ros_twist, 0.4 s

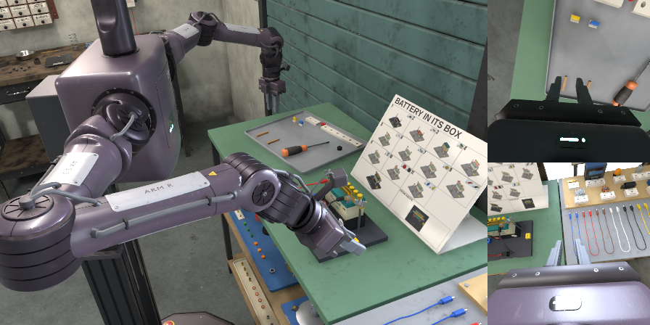R 495 -320 265, 68 20 -71, 27 -96 -1, 26. L 412 648 110, 0 0 -100, 62 -79 0, 29. Base. Camera 327 -897 814, -3 85 -52, 100 -2 -8

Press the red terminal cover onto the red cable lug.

right_twist: {linear: {x: -0.001, y: 0.011, z: 0.004}, angular: {x: -0.01, y: 0.00, z: 0.00}}
right_gripper: {position: 0.026}
left_twist: {linear: {x: -0.001, y: 0.010, z: -0.006}, angular: {x: -0.01, y: 0.00, z: 0.00}}
left_gripper: {position: 0.029}
cmd_vel: {linear: {x: -0.005, y: 0.222}, angular: {z: -0.421}}
